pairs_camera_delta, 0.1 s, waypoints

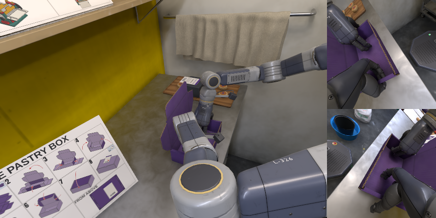R 206 91 844, 25 58 77, -48 77 -43, 88, tips 15 -5 125, 24 98 125, 7 98 125, -10 40 66, -22 39 60. L 120 213 707, -2 95 31, -37 28 -88, 7, tips 14 -35 122, 22 -56 122, 6 -58 121, -10 -44 56, -21 -41 51. Base. Camera 640, -12 -79 -61

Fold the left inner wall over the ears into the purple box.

R: position x=+6 y=+10 z=+12 rotation rx=+2.1 ry=+1.3 rz=-2.0 grip=+7 thumb thumb_x=+0 thumb_y=+0 thumb_z=+0 index index_x=+0 index_y=+2 index_z=+0 middle middle_x=-1 middle_y=+17 middle_z=+0 ring ring_x=+0 ring_y=+0 ring_z=-1 little little_x=+0 little_y=+0 little_z=+0 | L: position x=+2 y=+4 z=+5 rotation rx=+11.4 ry=+2.1 rz=-4.9 grip=-7 thumb thumb_x=+3 thumb_y=-19 thumb_z=-6 index index_x=+0 index_y=+1 index_z=+0 middle middle_x=+0 middle_y=+1 middle_z=+0 ring ring_x=+0 ring_y=+0 ring_z=+0 little little_x=+0 little_y=+0 little_z=+2 | base forward=+0 left=+0 turn_left=+0.0
